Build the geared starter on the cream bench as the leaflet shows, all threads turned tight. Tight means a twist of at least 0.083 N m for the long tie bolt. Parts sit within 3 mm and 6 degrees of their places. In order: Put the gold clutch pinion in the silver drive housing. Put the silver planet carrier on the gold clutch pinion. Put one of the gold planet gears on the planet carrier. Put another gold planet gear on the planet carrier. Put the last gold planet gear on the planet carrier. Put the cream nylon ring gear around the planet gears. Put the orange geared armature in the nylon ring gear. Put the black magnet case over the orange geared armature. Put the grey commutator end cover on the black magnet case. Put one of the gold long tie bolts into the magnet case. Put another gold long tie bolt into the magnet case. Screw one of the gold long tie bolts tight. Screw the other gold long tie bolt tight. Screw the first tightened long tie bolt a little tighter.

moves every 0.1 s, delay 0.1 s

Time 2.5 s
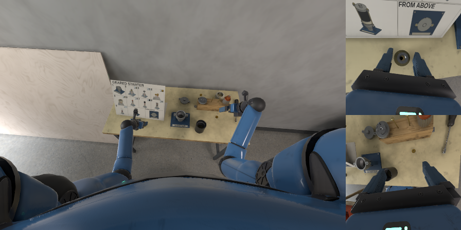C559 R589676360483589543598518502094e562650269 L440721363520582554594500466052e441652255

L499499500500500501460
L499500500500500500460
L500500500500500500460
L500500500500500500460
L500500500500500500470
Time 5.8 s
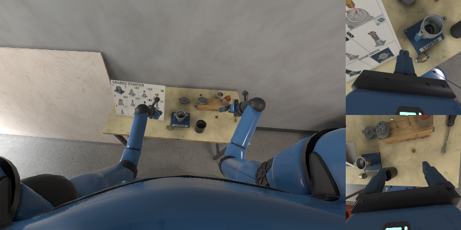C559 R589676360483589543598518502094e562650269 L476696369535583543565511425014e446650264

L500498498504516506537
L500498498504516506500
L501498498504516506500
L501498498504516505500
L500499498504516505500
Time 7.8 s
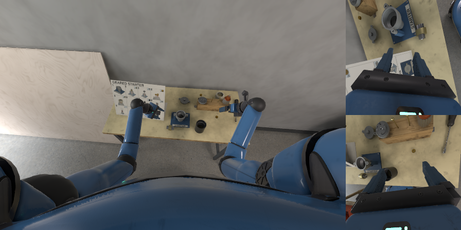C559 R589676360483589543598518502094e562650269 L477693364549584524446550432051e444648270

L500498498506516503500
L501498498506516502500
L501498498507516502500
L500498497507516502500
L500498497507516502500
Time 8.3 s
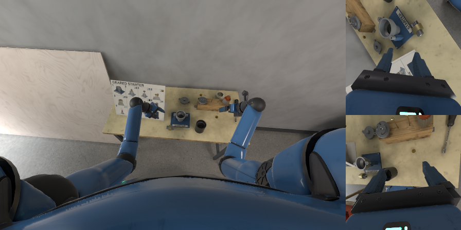C559 R589676360483589543598518502094e562650269 L477692363552584519427554459051e444647272

L500498498507516501500
L500498498507516501500
L500499498507515501500
L500499498507515501500
L500498498507516501500
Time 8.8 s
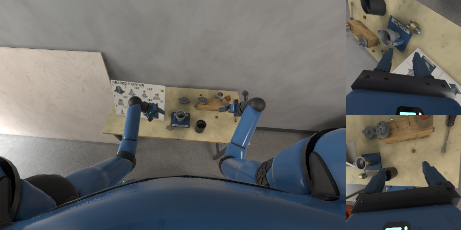C559 R589676360483589543598518502094e562650269 L477691362555582514417556495051e444647274

L501497498507516501500
L501498498508516501500
L500499498508515500500
L500498498508515500500
L500498498508516500500
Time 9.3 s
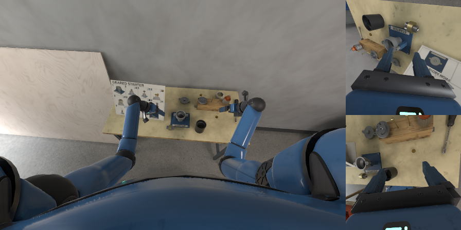C559 R589676360483589543598518502094e562650269 L477690361558581510420554525051e443646275

L500498498508516500500
L500498498508515500500
L500498497508515500500
L500498497508515499500
L501498498508515499500
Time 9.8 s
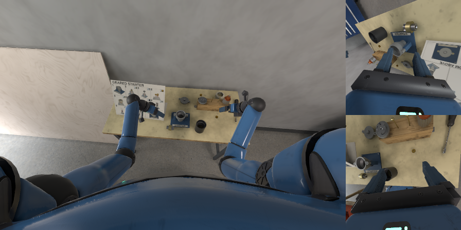C559 R589676360483589543598518502094e562650269 L477689360560580505432548556051e443645277

L501498498508515499500
L500498498509515499500
L500498498508514499500
L500498499505509499500
hold
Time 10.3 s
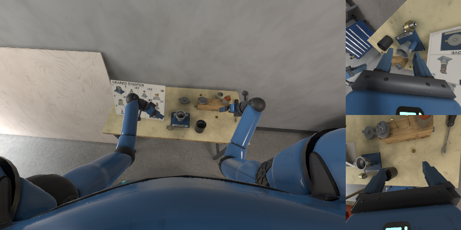C559 R589676360483589543598518502094e562650269 L477688359563578500451539578051e442644279

L500500499
hold
hold
hold
L500499499504506499500
L500498498508513498500
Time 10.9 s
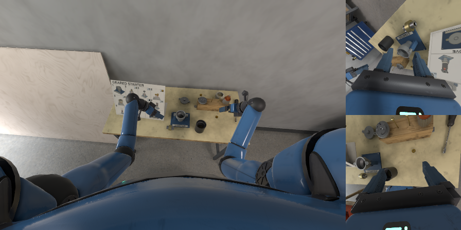C559 R589676360483589543598518502094e562650269 L478688359563578500452539578051e442644279

L500498498509515498500
L500498498509515498500
L500498498509514498500
L500498498509514498500
L500498498510515497500
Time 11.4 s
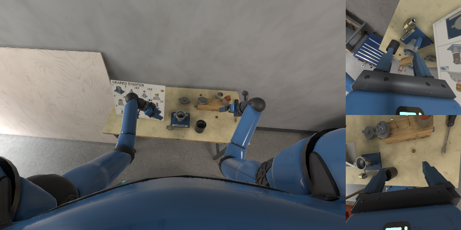C559 R589676360483589543598518502094e562650269 L478687358565576495477525594051e442643280

L500498498510515497500
L501498498509514497500
L501498498509514497500
L500498498510514497500
L500498498509513497500
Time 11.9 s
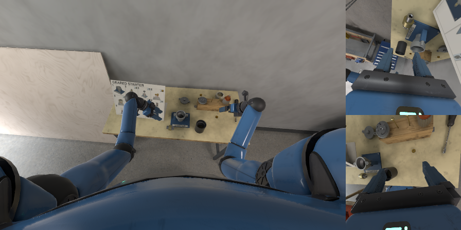C559 R589676360483589543598518502094e562650269 L478686357568573490506507600051e441642282

L500498498505508498500
L500499499502502499500
hold
hold
L500500500
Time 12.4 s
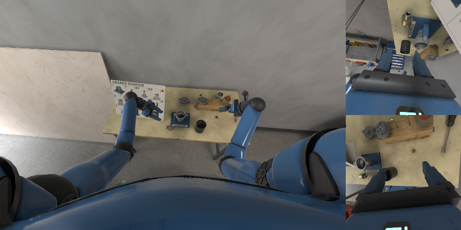C559 R589676360483589543598518502094e562650269 L478686356569572489516500599051e441642283

R500503500e500504500 L500503500e500503501
R500509500e500510500 L500509500e500509501
R500516500e500516500 L500516500e500516500
R500521500e500520499 L500521500e500519500
R500525500e499521498 L500525500e500520500
R500523500e499520499 L500523500e500520500
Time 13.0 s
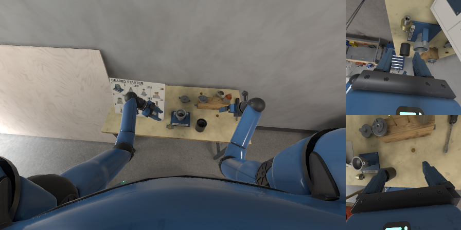C559 R589677360483589543598518502094e562650268 L478687356569572489516500599051e441642283

R500520499e500520500 L500519500e500520500
R500520499e500520500 L500520500e500520500
R500520500e500520500 L500520500e500520500
R500519500e500520500 L500519500e500520500
R500519500e500520500 L500519500e500520500
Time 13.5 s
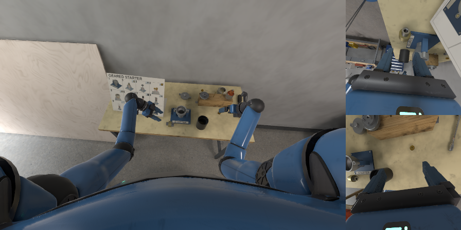C559 R589678360483589543598518502094e562651268 L478688356569572489516500599051e441643283

R500519500e500520500 L500519500e500520500
R500519500e500520500 L500519499e500520500
R500519500e500520500 L500519499e500520500
R500519500e500520500 L500519500e500520500
R500517500e500520501 L500517500e500520501
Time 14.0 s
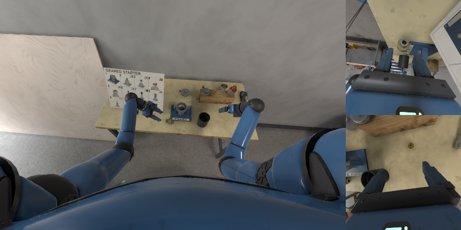C559 R589678360483589543598518502094e562651268 L478688356569572489516500599051e441643283

R500512500e501519502 L500513500e500520500
R500506500e501512501 L500507500e500512500
hold
hold
L500500499
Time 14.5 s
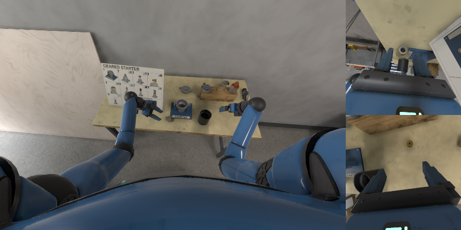C559 R589675360483589543598518502094e562650269 L478686356569572489516500599051e441642283

hold
hold
L503504500
L508509499500501500500
R500500499 L511511498
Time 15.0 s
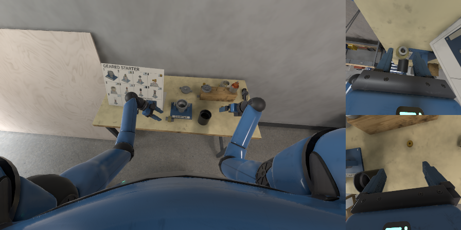C559 R589676360483589543598518502094e563650269 L480688356569572489516500599051e442642283

L511511498
L511512498
L511512498
L509510498
L506506499
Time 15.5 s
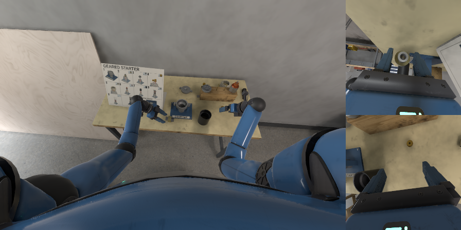C559 R589676360483589543598518502094e562650269 L485694355569572489517500599051e444643282

L503503499
hold
hold
L500500500500500500460
L500500500500500500460
L500499500500500500460
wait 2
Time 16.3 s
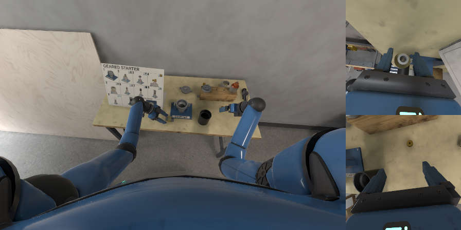C559 R589676360483589543598518502094e562650269 L486695355569572489517500599048e444643282

L500500500500500500460
hold
hold
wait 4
L500491500
L500481500
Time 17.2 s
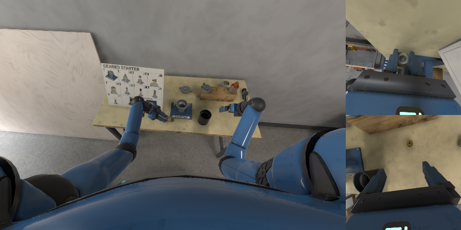C559 R589676360483589543598518502094e562650269 L486693355568572489517500599027e444643282

L500476500
L500476499499499500500
L502478501499493502500
L503481504498487504500
L503483505498484505500
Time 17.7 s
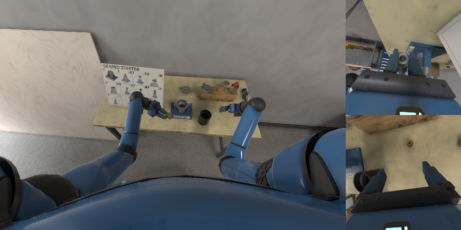C559 R589676360483589543598518502094e562650269 L487682356566575495506502600027e445644279

L503484505498484506500
L504484504498484506500
L503483505498483506500
L502485504498483506500
L502487503498484506500
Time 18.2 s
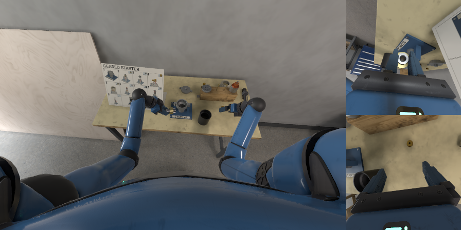C559 R589676360483589543598518502094e562650269 L488674359554583511473505596027e447646275

L502489503498484505500
L501490504498484505500
L501490503498484506500
L502490503498484506500
L502491503498484506500
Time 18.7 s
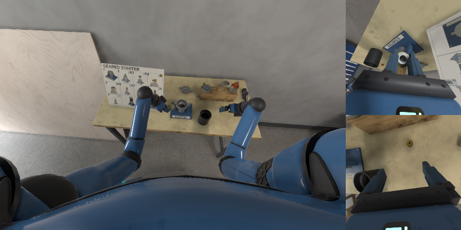C559 R589676360483589543598518502094e562650269 L489669360538590523444503583027e451646275

L502491503498484505500
L502491503498484504500
L502492502497484501500
L504492502497484497500
L504492503497484494500
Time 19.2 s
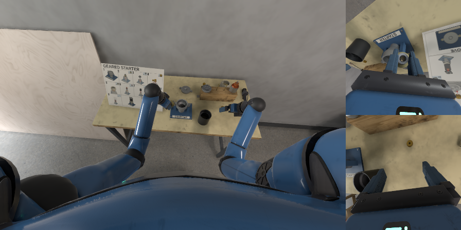C559 R589676360483589543598518502094e562650269 L491664362526593527421505561027e454644277

L505493503497485493500
L505494502497485493500
L505494502497485493500
L505493502497485492500
L506494502496485492500
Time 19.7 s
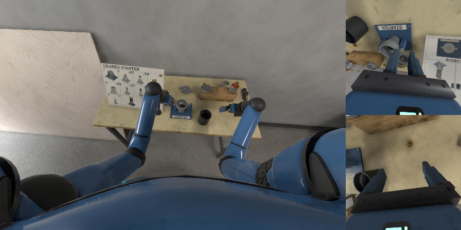C559 R589676360483589543598518502094e562650269 L494661364531591529407521531027e455644278

L505494503496484493500
L505495503497485493500
L505495503497485492500
L506495502496485492500
L506495503496485492500
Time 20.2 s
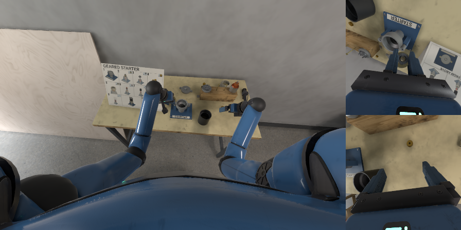C559 R589676360483589543598518502094e562650269 L497659366534589532407536500027e455643279

L505496503496485492500
L505497502495485492500
L505497502495486492500
L505497503495486492500
L505497503495485492500
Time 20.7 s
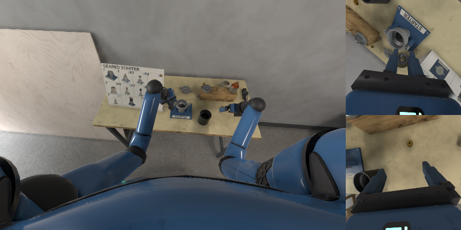C559 R589676360483589543598518502094e562650269 L500658367538587533416547473027e456643280

L506497503495485492500
L506498502495486492500
L505498502495486492500
L505498503495486492500
L505498503495486492500
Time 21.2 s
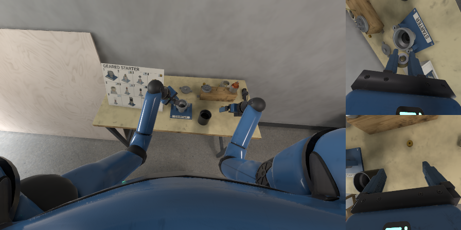C559 R589676360483589543598518502094e562650269 L503658369541584534435554446027e456643280

L505498503494486492500
L505498502494486492500
L506498503494486492500
L506498503494486492500
L506498503494486491500
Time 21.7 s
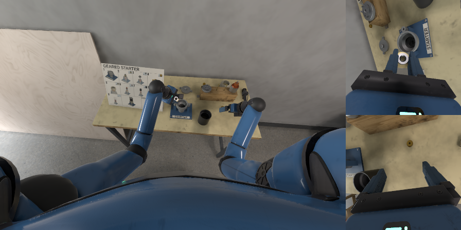C559 R589676360483589543598518502094e562650269 L506658371545582536462553425027e457642281

L506498502495487492500
L503498501497492495500
hold
hold
hold
hold
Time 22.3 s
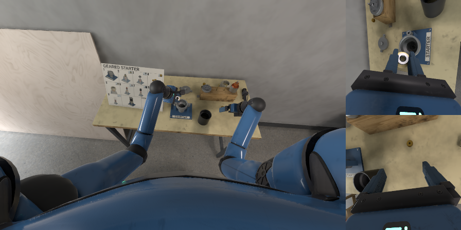C559 R589676360483589543598518502094e562650269 L508657372547580537476552418027e457642280

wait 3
L502498501497494497500
L505498502494488493500
L507498503493486491500
L506498503493486491500
L506498503493487491500
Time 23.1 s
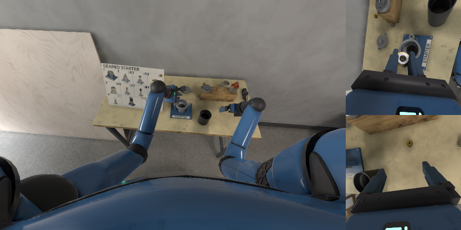C559 R589676360483589543598518502094e562650269 L510657373549579538499544410027e457642281

L506498503493487491500
L505498502493487491500
L505498502493487491500
L505499502492487491500
L504498502492487491500
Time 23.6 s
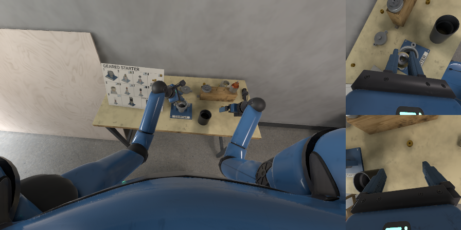C559 R589676360483589543598518502094e562650269 L514657375553575539532525409027e458642281

L504498502492487491500
L504499501492488491500
L503498501492488491500
L502498501492487491500
L501498502495487492500
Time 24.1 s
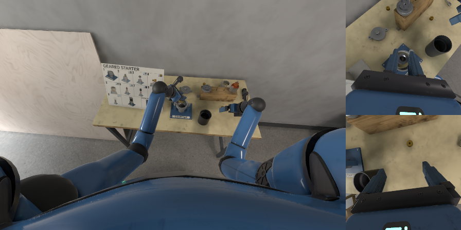C559 R589676360483589543598518502094e562650269 L516657376556572541556504417027e458642281

L501499502498487493500
L501504501500491496500
L500508499
L500506499500500500500
hold
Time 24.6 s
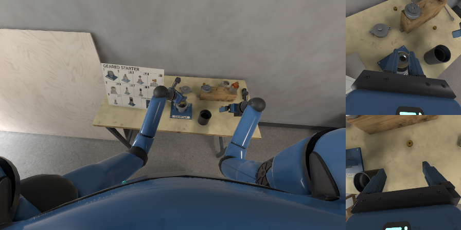C559 R589676360483589543598518502094e562650269 L516659377555570546564500424027e457643278

hold
hold
L500501499
L500504498
L500510498
L500516499
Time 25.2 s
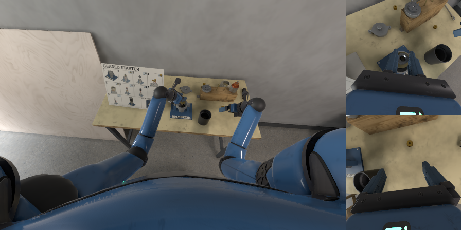C559 R589676360483589543598518502094e562650269 L516661376555570546564500423027e457644277

L500519499
L500518499
L500518499
L499517499
L499513499
